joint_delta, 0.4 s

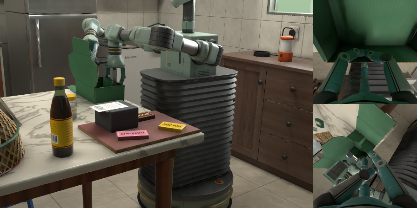R joints 89 71 -69 115 -87 74 24, 471 -231 138, 32 67 -67, -94 15 -30, 30, tips 0 34 130, 13 12 155, -15 8 155. L joints 107 19 -96 101 -108 105 -11, 458 37 53, 0 -1 -100, 52 -86 1, 0, tips 0 5 145, 6 -3 145, -8 -6 146. Torso joints 135. Base. Camera 1194 1570 453, -51 -81 -27, -85 53 2

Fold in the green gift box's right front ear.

R482509509486529486401501t500500499i499500500m500500500 L493499496502497496503528t500478485i473516476m529518476 B500500500
